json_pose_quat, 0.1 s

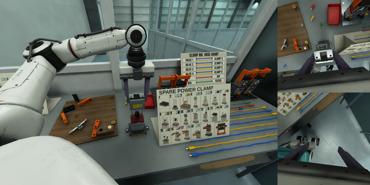R 260 -310 327, 0 0 -100, 0 -100 0, 128. L 422 268 246, 0 0 -100, 70 -72 0, 72. Base. Head 36 36. Camera 141 52 540, 65 48 -59, 59 -81 0
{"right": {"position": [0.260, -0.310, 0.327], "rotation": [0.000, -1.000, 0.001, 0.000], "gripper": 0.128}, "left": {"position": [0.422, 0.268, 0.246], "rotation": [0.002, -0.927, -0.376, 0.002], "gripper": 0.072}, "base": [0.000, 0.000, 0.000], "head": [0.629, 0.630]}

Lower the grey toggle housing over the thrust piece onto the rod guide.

{"left": {"position": [0.422, 0.268, 0.242], "rotation": [-0.003, -0.927, -0.376, 0.001], "gripper": 0.062}, "head": [0.629, 0.631]}
